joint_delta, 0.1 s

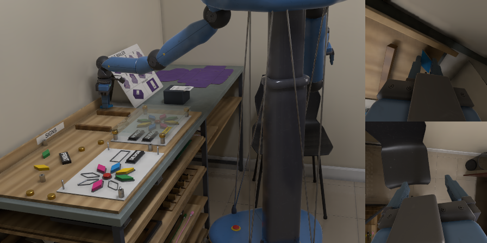R joints 35 7 128 1 -105 -20, 442 -469 971, 41 -28 -87, -29 -94 17, 94. L joints 50 50 41 3 -83 25, 506 702 859, 13 6 -99, 96 -26 11, 27. Torso joints 658. Base. Camera -1657 715 1533, 92 -17 -35, -21 -98 -5

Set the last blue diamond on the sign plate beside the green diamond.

R500500501500500500500 L507467610497424527492 B500500500
